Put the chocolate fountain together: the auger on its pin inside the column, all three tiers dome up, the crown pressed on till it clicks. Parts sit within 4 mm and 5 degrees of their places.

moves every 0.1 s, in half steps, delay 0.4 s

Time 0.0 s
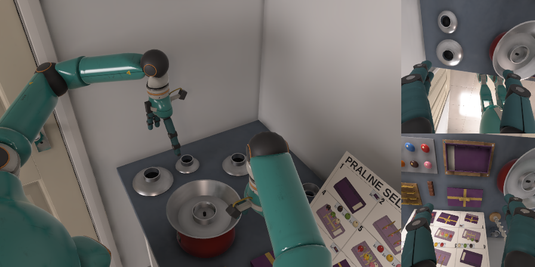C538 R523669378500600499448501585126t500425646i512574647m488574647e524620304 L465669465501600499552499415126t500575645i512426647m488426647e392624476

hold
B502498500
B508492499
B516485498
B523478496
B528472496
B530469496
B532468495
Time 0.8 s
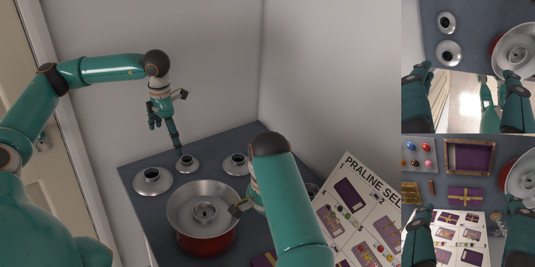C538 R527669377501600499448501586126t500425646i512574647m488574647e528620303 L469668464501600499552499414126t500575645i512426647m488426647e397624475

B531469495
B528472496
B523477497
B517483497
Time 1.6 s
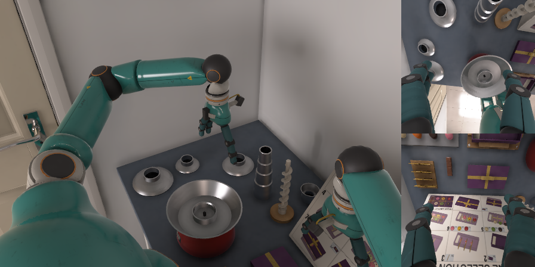C538 R562669366500600500450500587126t500425646i512574647m488574647e559620292 L506669454500600500550499413126t500575645i512426647m488426647e433624468

hold
hold
hold
hold
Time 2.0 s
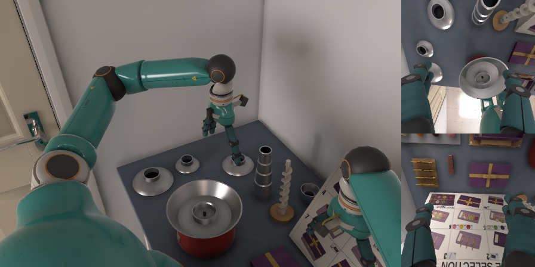C538 R561669366500600499450501587126t500425646i512574647m488574647e560620292 L506669454501600499550499413126t500575645i512426647m488426647e433624467

E500499
E504484
E512456
E520425
E525406
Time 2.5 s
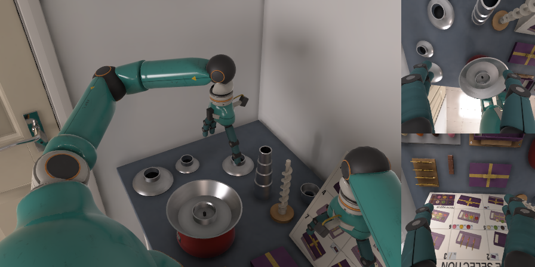C538 R562669366500600499450501587126t500425646i512574647m488574647e560620292 L506669454501600499550499413126t500575645i512426647m488426647e433624467

E524407
E518429
hold
hold
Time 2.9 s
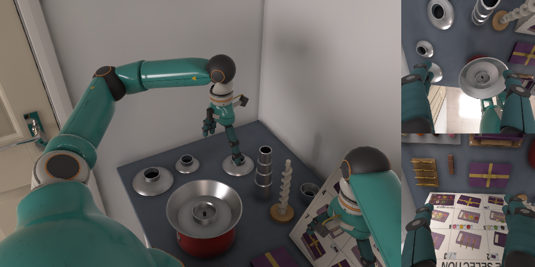C538 R562669366500600499450501587126t500425646i512574647m488574647e560620292 L506669454501600499550499413126t500575645i512426647m488426647e433624467

hold
hold
hold
hold
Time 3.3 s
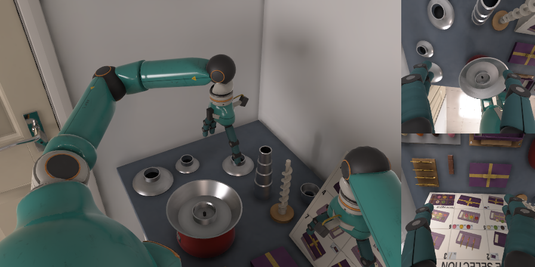C538 R562669366500600499450501587126t500425646i512574647m488574647e560620292 L506669454501600499550499413126t500575645i512426647m488426647e433624467

hold
L512498496500496500500t500492500i500509500m500509500
L525496492500492500500t500488500i500512500m500512500
L546494486500484500500t500489500i500511500m500511500
L569490481500476500500t500491500i500511500m500511500
L588488476500468500500t500493500i500511500m500511500
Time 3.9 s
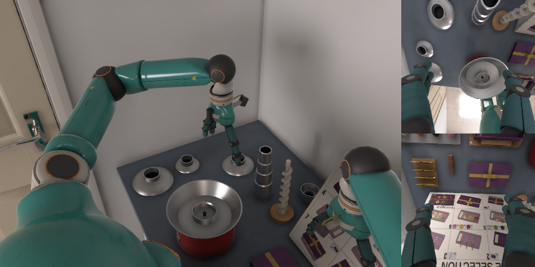C538 R562669366500600499450501587126t500425646i512574647m488574647e560620292 L506669454501600499550499413126t500575645i512426647m488426647e434624467

L597486471501466502500t500494500i500511500m500511500
L603486468501464502500t500494500i500511500m500511500e601482451
L601486469500464500500t500494500i500511500m500511500e597470444
L591484472499468498500t500493500i500511500m500511500
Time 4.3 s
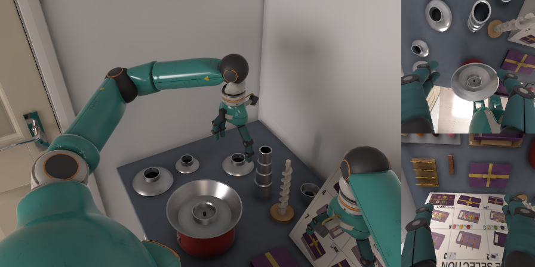C538 R562669366500600499450501587126t500425646i512574647m488574647e560620292 L518667450501600499562499422103t500561646i512442647m488442647e449625463

L578488477502474499500t500492500i500511500m500511500
L555492486502480499500t500491500i500512500m500512500
L535494489501488497500t500491500i500512500m500512500
L516498496501494497500t500491500i500512500m500512500
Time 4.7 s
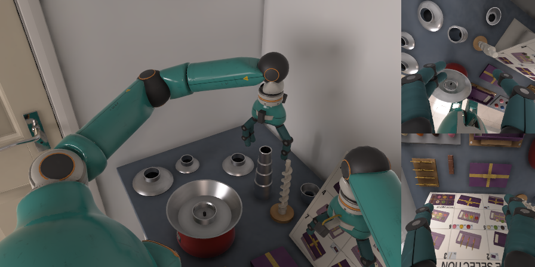C538 R562669366500600499450501587126t500425646i512574647m488574647e560620292 L540664444499600499581500441082t500554646i512455647m488455647e470621451

Lt500491500i500511500m500511500
L500500500500500500500t500489500i500506500m500506500
Lt500488500i500505500m500505500
Lt500487500
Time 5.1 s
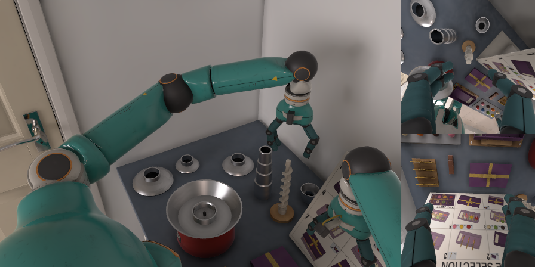C538 R562669365500600499450501587126t500425646i512574647m488574647e560620292 L551662440500600499588500452058t500543646i512468647m488468647e478619444

Lt500496499i500505499m500505499
Lt500491497i500508498m500508498
L498504501t500497500i500499500m500499500
L500508500i500497500m500497500
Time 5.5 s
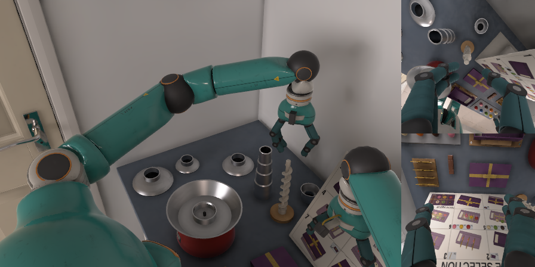C538 R562669366500600499450501587126t500425646i512574647m488574647e560620292 L551662440500600499588500452037t500530646i512477647m488477647e478619444

L500514500i500496501m500496501
L500524500
L501532502
L501538502
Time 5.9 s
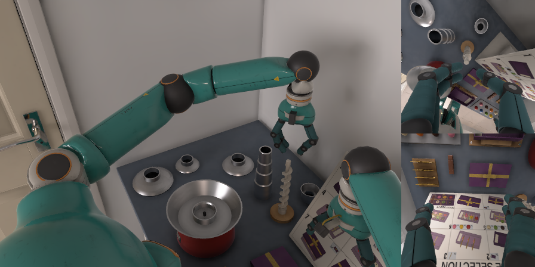C538 R562669366500600499450501587126t500425646i512574647m488574647e560620292 L551662440500600499588500452025t500523645i512481646m488481646e478620445

L498538501
L498534501
L500526500
L500516500
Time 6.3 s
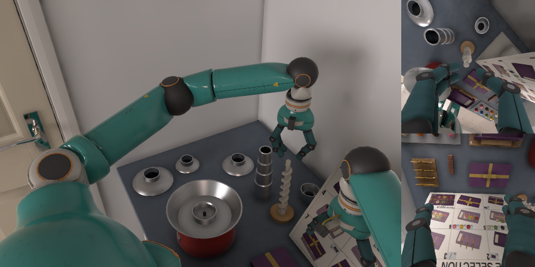C538 R562669366500600499450501587126t500425646i512574647m488574647e560620292 L551668441500600499588500452028t500523646i512478647m488478647e477623446

L500508500
hold
hold
Lt500498500i500501500m500501500
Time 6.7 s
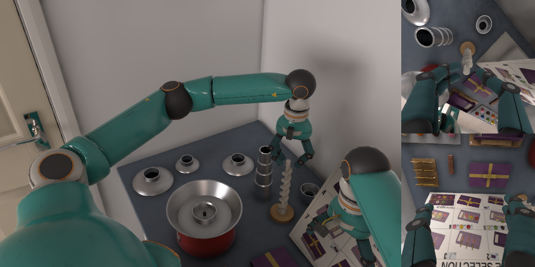C538 R562669366500600499450501587126t500425646i512574647m488574647e560620292 L551675441500600499588500452028t500523646i512478647m488478647e477626446

Lt500494500i500505500m500505500
hold
Lt500494500i500505500m500505500
Lt500494500i500506500m500506500
Lt500494500i500505500m500505500
Lt500494500i500506500m500506500
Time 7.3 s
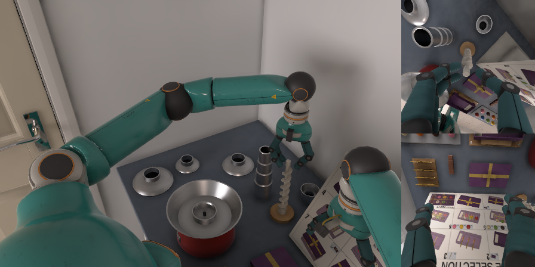C538 R562669366500600499450501587126t500425646i512574647m488574647e560620292 L551675441500600499588500452023t500520646i512480647m488480647e477626447

Lt500494500i500506500m500506500
Lt500494500i500506500m500506500
Lt500499499i500501499m500506499
Lt500497498i500503498m500502499
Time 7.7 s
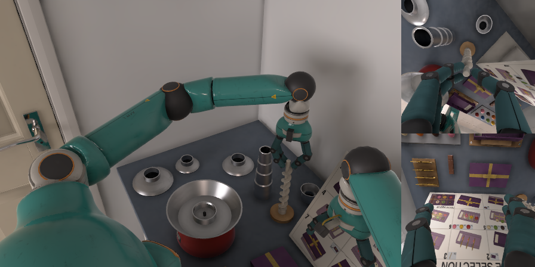C538 R562669366500600499450501587126t500425646i512574647m488574647e560620292 L551675441500600499588500452009t500513646i512486647m488486647e477626447

Lt500493497i500506498m500503499
Li500505498m500501499
L500500500t500495498
hold
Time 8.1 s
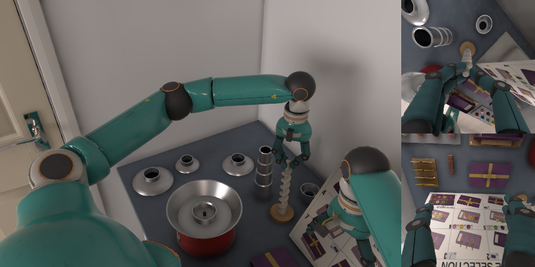C538 R562669366500600499450501587126t500425646i512574647m488574647e560620292 L551675441500600499588500452004t500510646i512488647m488492647e477626447

Lm500502499
hold
hold
L500492500
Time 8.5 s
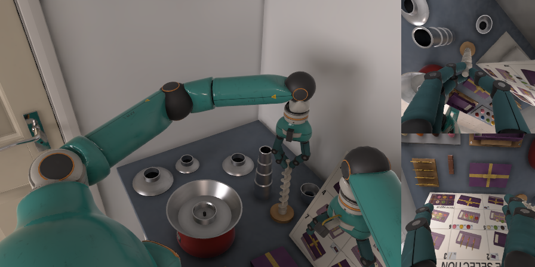C538 R562669366500600499450501587126t500425646i512574647m488574647e560620292 L551675441500600499588500452002t500509646i512489647m488492647e477626447

L500482500
L500460500t500495498
L498436501i500505498
L489418496500498500500
L473414491500494500500i500506498
L452422488500488500500e465448520
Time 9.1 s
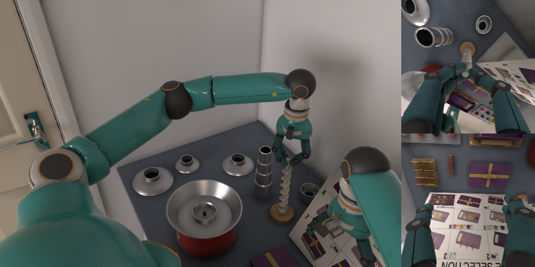C538 R562669366500600499450501587126t500425646i512574647m488574647e560620292 L551671441500600499588500452002t500509646i512489647m488492646e477624446

L431434483501482502500e441440530
L417446477501478502500m500503499e428446534
L406454473498476501500e422460537
L402468473498474501500e416462533
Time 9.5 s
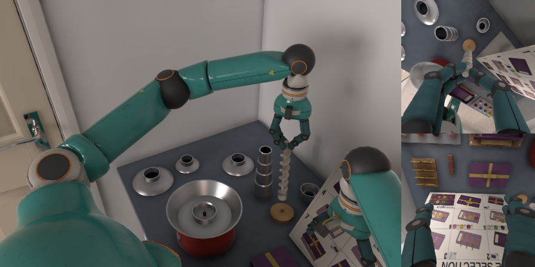C538 R562669365500600499450500587126t500425646i512574647m488574647e560620292 L545653439500600499590499456002t500509646i512489647m488492646e473614448

L401482472499474503500e418470528
L398492471499474503500e419480525
L395502470499472503500e416490524
L401508472498474501500e420496520
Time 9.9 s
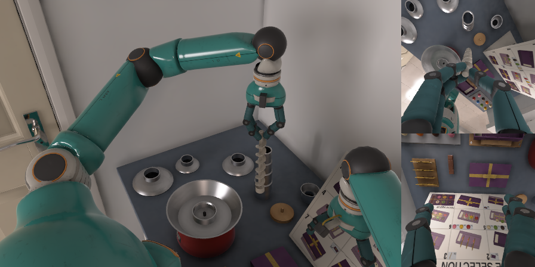C538 R562669366500600499450500587126t500425646i512574647m488574647e560620292 L526644434500600500596499473002t500509646i512489647m488492646e456604455

L414508476498478501500e428496514
L433508482499482503500
L458504488499488503500
L479502493498494501500
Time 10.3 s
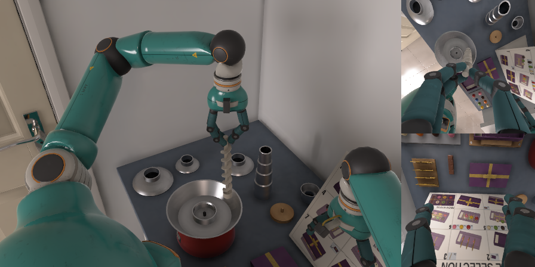C538 R562669366500600499450500587126t500425646i512574647m488574647e560620292 L503643428500600500600500492002t500509646i512489647m488492646e438601461

hold
hold
hold
L500504500
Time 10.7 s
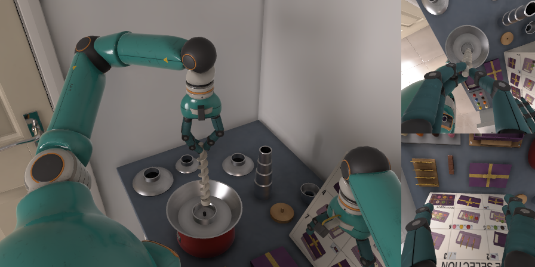C538 R562669366500600499450500587126t500425646i512574647m488574647e560620292 L493644425500600499600500502002t500509646i512489647m488492646e429601462

L500508500
L502516499
L502522499499500503500
L502526499
